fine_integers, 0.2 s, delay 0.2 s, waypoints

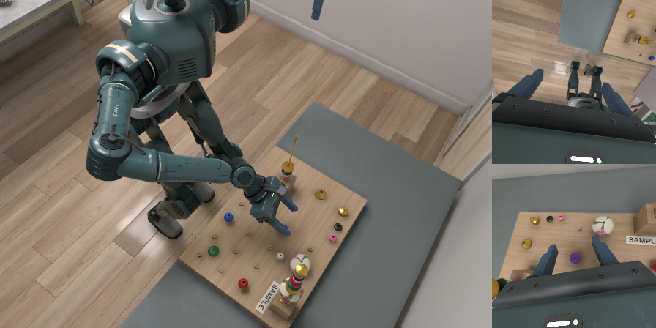R 603 -225 137, 67 21 -71, 30 -96 -1, 65. L 391 214 456, 0 0 -100, 0 -100 0, 110. Base. Camera 741 -745 1118, -28 50 -82, 82 57 7
60299,-22521,13661,-27674,-4136,-11378,6548,39142,21380,45649,31407,13,22,11000,0,0,0

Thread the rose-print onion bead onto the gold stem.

67410,-27193,10495,-27834,-3753,-11525,6548,39116,21363,45638,31407,17,6,11000,-46,15,-2
